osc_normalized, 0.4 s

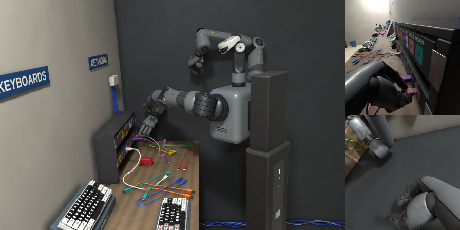R 430 -165 460, 9 -66 -75, 97 23 -9, 9, tips 25 28 124, 25 64 124, 6 44 75, -13 40 67. L 642 149 108, 33 45 -83, 71 -69 -9, 0, tips 23 -40 124, 25 -65 126, 6 -43 75, -13 -40 67. Base. Camera -760 1255 674, 69 -68 -25, -71 -70 -5

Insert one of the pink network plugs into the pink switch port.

[0.000, 0.000, 0.000, 0.000, 0.000, 0.000, 0.80, 0.000, 0.000, 0.000, 0.000, 0.000, 0.000, 0.000, 0.000, 0.000, 0.000, 0.000, 0.000, -0.038, -0.036, 0.003, 0.000, 0.000, 0.000, 1.00, 0.000, 0.000, 0.000, 0.000, 0.000, 0.000, 0.000, 0.000, 0.000, 0.000, 0.000, 0.000, 0.000, 0.000, 0.000]
